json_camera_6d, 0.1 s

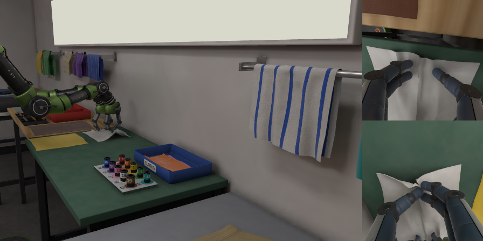R -373 48 1828, -5 98 18, -85 6 -52, 0, tips 0 -7 145, 12 5 147, -12 2 146. L -468 43 1994, -9 98 16, 83 -1 56, 34, tips 0 26 145, 12 -25 146, -12 -25 146. Base. Camera 487, 0 -98 -21
{"right": {"position": [-0.373, 0.048, 1.828], "rotation": [0.525, 0.181, -0.832, -0.850, 0.059, -0.523], "gripper": 0.000, "thumb": [0.000, -0.007, 0.145], "index": [0.012, 0.005, 0.147], "middle": [-0.012, 0.002, 0.146]}, "left": {"position": [-0.468, 0.043, 1.994], "rotation": [-0.551, -0.179, 0.815, 0.830, -0.015, 0.558], "gripper": 0.034, "thumb": [0.000, 0.026, 0.145], "index": [0.012, -0.025, 0.146], "middle": [-0.012, -0.025, 0.146]}, "base": [0.000, 0.000, 0.000]}

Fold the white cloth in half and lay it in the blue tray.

{"right": {"position": [-0.373, 0.048, 1.828], "rotation": [0.525, 0.181, -0.832, -0.850, 0.059, -0.523], "gripper": 0.000, "thumb": [0.000, 0.006, 0.139], "index": [0.012, -0.006, 0.142], "middle": [-0.012, -0.007, 0.141]}, "left": {"position": [-0.467, 0.046, 1.994], "rotation": [-0.551, -0.179, 0.815, 0.830, -0.014, 0.558], "gripper": 0.034, "thumb": [0.000, 0.026, 0.145], "index": [0.012, -0.025, 0.146], "middle": [-0.012, -0.025, 0.146]}, "base": [0.000, 0.000, 0.000]}
